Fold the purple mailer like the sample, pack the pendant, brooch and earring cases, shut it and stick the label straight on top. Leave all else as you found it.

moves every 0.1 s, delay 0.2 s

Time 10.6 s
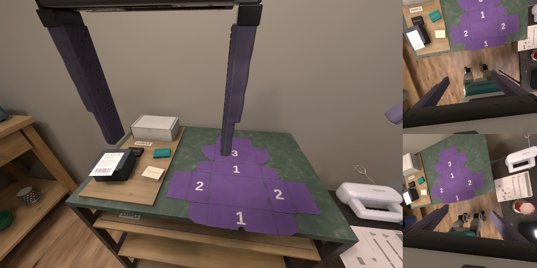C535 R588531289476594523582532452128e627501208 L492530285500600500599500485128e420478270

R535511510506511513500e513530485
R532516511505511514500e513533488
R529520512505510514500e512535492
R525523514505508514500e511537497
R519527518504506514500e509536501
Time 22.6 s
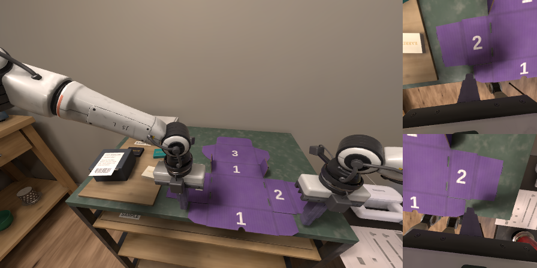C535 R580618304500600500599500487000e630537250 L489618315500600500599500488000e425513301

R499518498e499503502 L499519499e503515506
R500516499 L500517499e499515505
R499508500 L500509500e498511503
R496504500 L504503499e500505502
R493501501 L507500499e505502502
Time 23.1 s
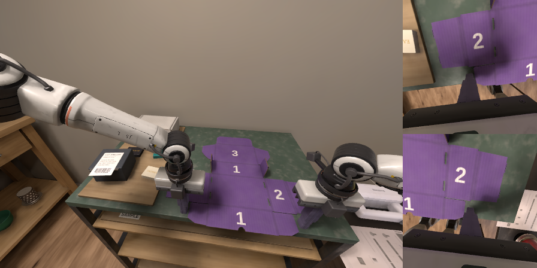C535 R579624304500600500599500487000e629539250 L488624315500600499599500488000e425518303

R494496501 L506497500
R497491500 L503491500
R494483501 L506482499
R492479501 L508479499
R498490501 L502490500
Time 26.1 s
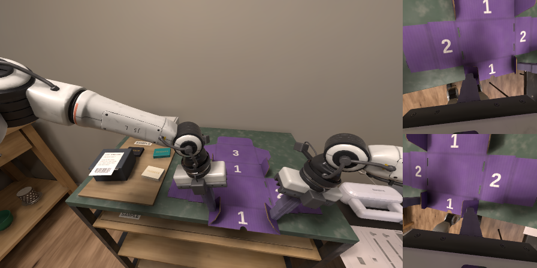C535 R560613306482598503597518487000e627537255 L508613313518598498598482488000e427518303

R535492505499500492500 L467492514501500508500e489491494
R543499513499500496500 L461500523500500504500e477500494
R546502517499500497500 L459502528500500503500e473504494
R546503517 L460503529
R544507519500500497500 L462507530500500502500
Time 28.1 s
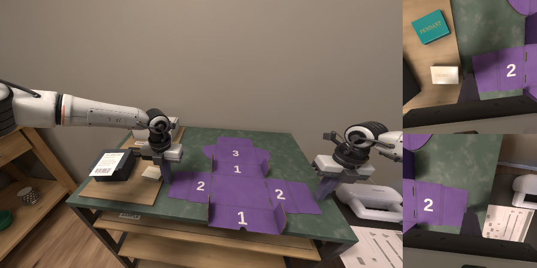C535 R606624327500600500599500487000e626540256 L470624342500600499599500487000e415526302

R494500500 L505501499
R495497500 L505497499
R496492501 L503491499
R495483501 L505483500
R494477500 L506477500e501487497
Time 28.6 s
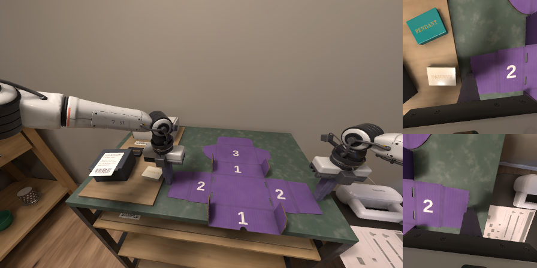C535 R605622327501600500599499487000e626539256 L471622342499600500599501488000e416525302

R491473501 L509473499e502484496
R489470502 L511470498
R485467503 L515468497
R484471502 L516471498
R498496500 L502496500
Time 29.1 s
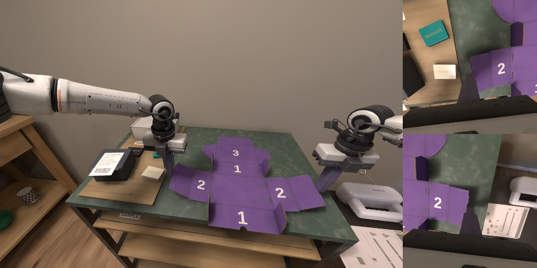C535 R601608327501600500599499487000e625534257 L476608342499600500599501488000e418518301

R513523498 L487522502
R518535498 L482535502
R513533499e503510496 L487534501
R507528499e500507501 L493529500
R502522499 L498522500
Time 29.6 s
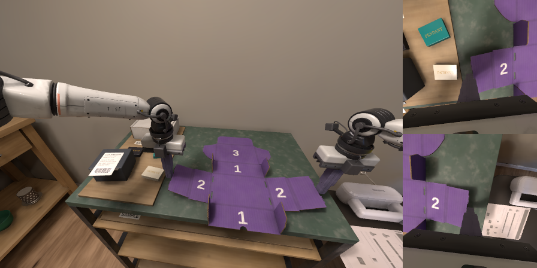C535 R605617327500600500599500487000e626537256 L472617343500600499599500488000e415523301

R500514500 L500513501
R500507500 L500506500
R497502500 L503502500
R495500501500499501500 L505500499500500499500
R495494501501499506500 L505493500500500494500e492496496
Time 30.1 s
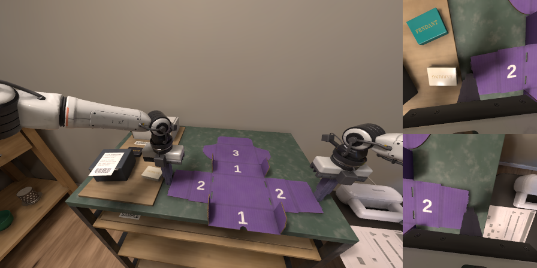C535 R605624327500600500599500487000e626540256 L471624343500600499599500488000e416526302

R493486501502500512500 L507486499499500488500
R489478502502500516500 L511478498498500484500
R485473502502500518500 L514473497498500482500
R479471503503500519500 L520471497498500481500
R475469504503500519500 L525469497498500482500
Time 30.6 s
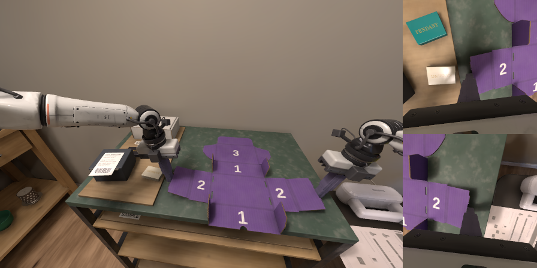C535 R602616327480598503597521488000e629540252 L474616342521598497597479488000e406526298

R467466504502500514500 L533466496498500486500
R460465505501500508500 L540465495499500492500
R455469506 L546469494e523485509
R453477506e490488515 L548477494e530484511
R452488506e488490517 L548488494500500499500e533490512
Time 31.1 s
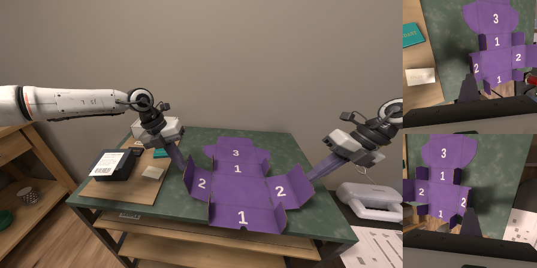C535 R584598329460592505591540488000e628537253 L493598340539592495591460489000e407524298

R454497506 L545498495e533497512
R462503505 L538503496e530499510
R474503504 L527503497
R500497500 L500497500
R525490497 L474491503
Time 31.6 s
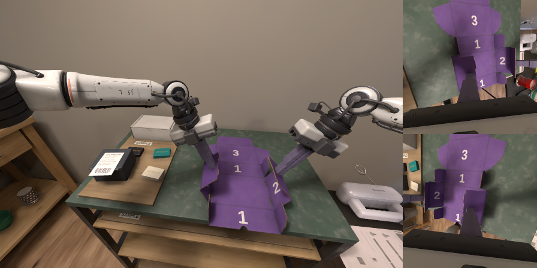C535 R562596332460592505591540489000e622534261 L514596337540592495591460489000e424521303

R540487495 L459487505
R541489495 L459488505
R526494497 L475493503
R509498499 L492498501
R501500500 L499500500
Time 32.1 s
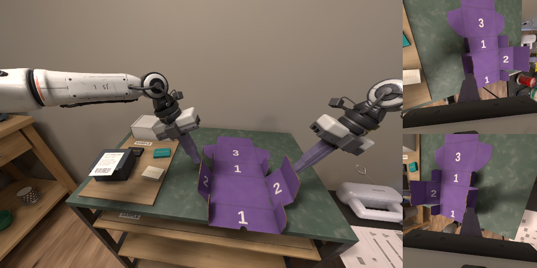C535 R578590330460591506591541489000e627534254 L498591339541591496591459489000e410521299

hold
hold
R494494500500500500540 L503488498e503492499
R486487500499502500540 L510478496e507487499
R479481505496511497540 L526484493e518489504
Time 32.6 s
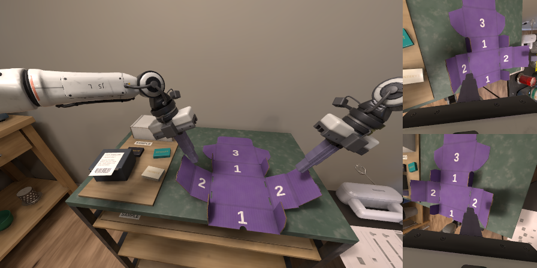C535 R578590330460591505591541488000e627534254 L498589339540591495591459489000e410519298

R476480509492521495540 L542497492499500499500e531494510
R476484507490528494540 L550508493498499497500
R478491501490532493540 L551516493498497495500
R483501492491534493540e491483505 L550520493498496494500
R489510485492535493540e497487499 L547524494498496493500
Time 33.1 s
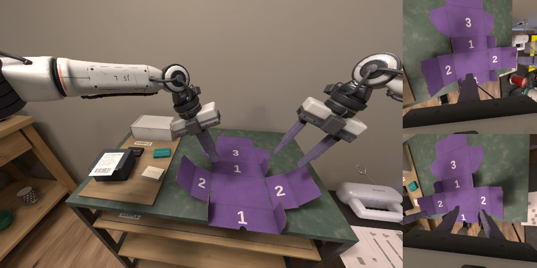C535 R565581332471596506581528448084e619525262 L520588335543590494590456492000e425518303

R494514481493535494524e500490496 L544530495498496492500
R497515478494535494500 L541534495497496492500
R499514475496535494500 L536534496497496493500
R500514474497535494500 L531530497498496494500
R502517474498536494500 L524523498499497495500
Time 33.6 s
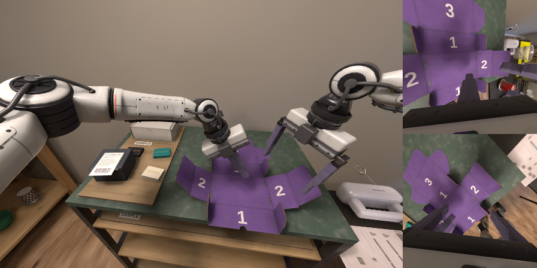C535 R562588321489599508533511406128e619519259 L543604332555583492584445501000e440530308

R503522477499534494500e499493498 L517517499499498496500
R501526485499521496500 L509509500
R499528495499508499500 L503503500500500499500
R499524500
R499517501
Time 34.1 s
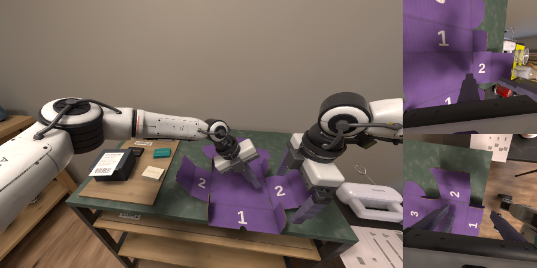C535 R563602312502600508487509401128e619519260 L552612331560580492580441504000e445538308

R499509500 L499499500
hold
R500500500
hold
R500502500 L501503500
R500511500 L504516499
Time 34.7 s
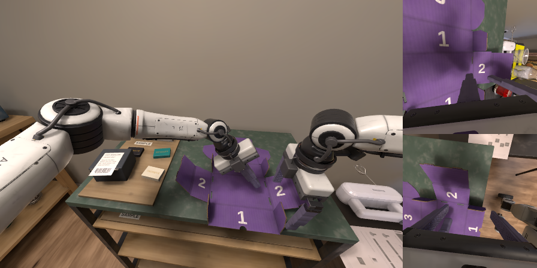C535 R563605312501600508488509401128e619521261 L551612331560580493580440504000e444538308

R500521500 L507529497e511514500
R500524501 L505529498
R501521503 L502523500
R501511506501500500500 L500519500
R501503509502500500500 L499523500
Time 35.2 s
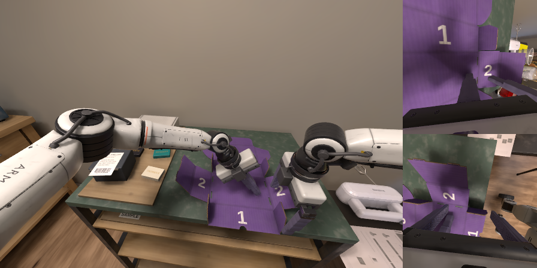C534 R563615313501600508488509401128e619525263 L554623331561579493580440504000e448544309

R502498511503500500500 L499524500
R503496511502500500500
R503492514502500500500
R503490517
R503489520503500500500
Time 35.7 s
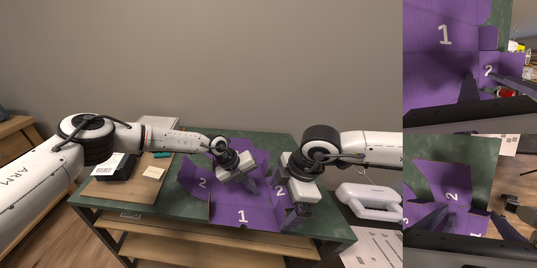C534 R563613317502599511488511401128e618525265 L554623332562578494578438504000e448545310

R504490523
R505491526504500500500
R506493527505500499500e495494503
R506497528
R506501528
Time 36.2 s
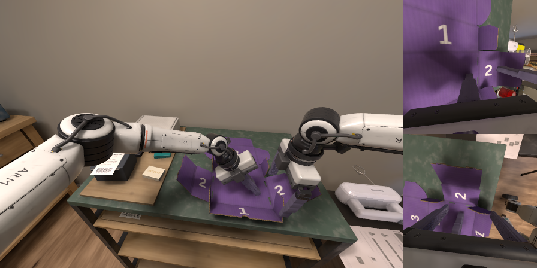C534 R564606325502599512488512401128e616523267 L554623332562578494578438503000e448545310

R506507528502501500500
R506511527501501500500
R505515524500500500500
R505518521500500500500
R505519516501500500500
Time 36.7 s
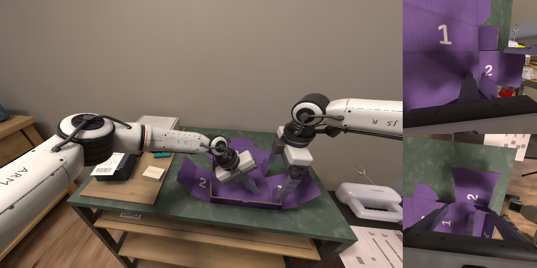C534 R565605335501600508488508401128e610524273 L554623332562578494578438504000e448545310

R504517511502500500500
R504505508501501500500
R504493511499501500500
R506486524498500500500
R505489533496500500500
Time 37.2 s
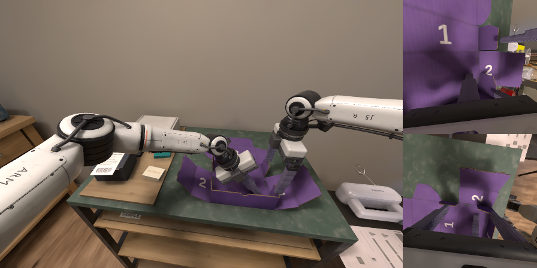C534 R566604340501600503487503401128e606525276 L554623332562578493578438504000e448545309

R504506530494500501500
R503522522494500501500
R503526513495500501500
R502521506497500500500
R502513503499500500500
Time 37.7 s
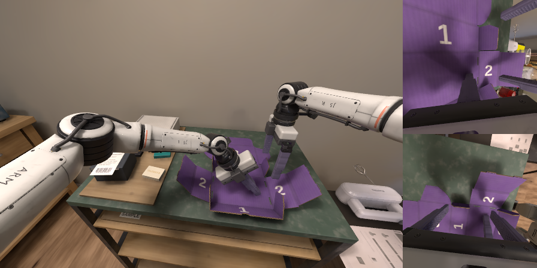C534 R567607351499600492488492401128e590533286 L554623332562578493578438504000e448545309

hold
R502503503
hold
hold
hold
R502503503
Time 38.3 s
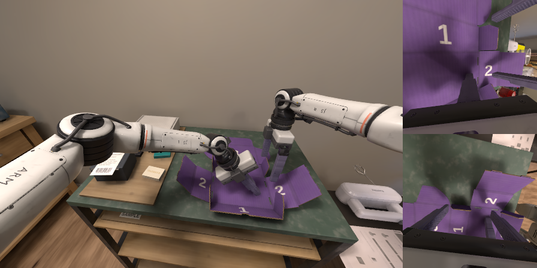C534 R568610351499600492488492401128e590534286 L554623332562578493578438504000e448545309

R503504505
R503505505
hold
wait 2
R502512502
R502519501
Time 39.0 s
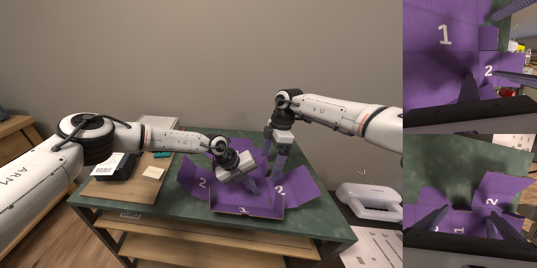C534 R568610352499600492488492401128e589535287 L554623332562578493578438504000e448545309

R501516497498500500500
R500508494
R500502493497500501500
R501499491496500501500
R499497488496500501500
